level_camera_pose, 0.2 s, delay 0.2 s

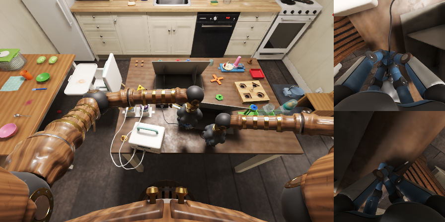R 276 904 336, 0 100 0, -29 0 -96, 0, tips 0 3 177, -10 14 173, -17 -5 175, -4 -17 180. L 118 767 390, 0 100 0, -35 0 94, 0, tips 0 10 181, 11 1 180, 4 -9 183, -7 -1 182. Base. Head 0 57. Camera 937, 0 84 54, 100 0 0
R569726334500600500471500404000t500500500i500500500m500500500r500500500 L529692348500600500465500594000t500500500i500500500m500500500r500500500 B500500500 E500500

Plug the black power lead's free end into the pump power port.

R569729334500600500471500404000t500507496i493486496m517487493r521517489 L529690348500600500465500594000t500469479i461499471m496544467r543501468 E499500
